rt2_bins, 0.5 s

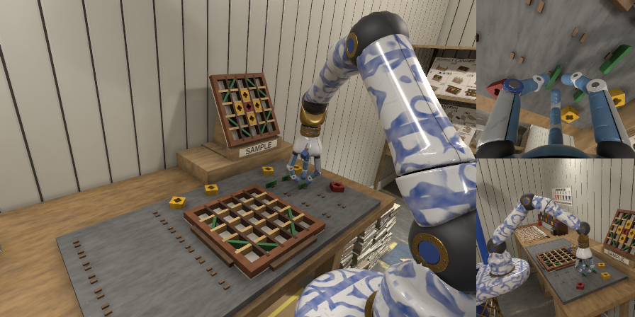R 537 -200 52, 0 0 -100, 98 18 0, 24, tips 0 -20 147, 17 10 146, -17 10 147. Base. Camera -33 403 452, 78 -48 -39, -51 -86 4

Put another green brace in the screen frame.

0 128 128 119 128 128 128 255 128 135 128 123 125 129 134 125 128 128 128 128
